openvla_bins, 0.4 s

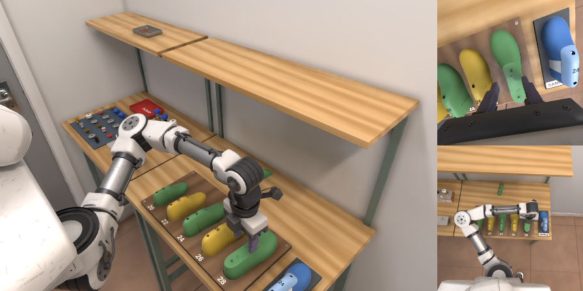R 68 244 805, 6 80 60, 59 45 -67, 48. Base. Camera 765, -6 -80 -59

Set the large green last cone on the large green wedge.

143 82 184 128 131 130 112 128 128 128
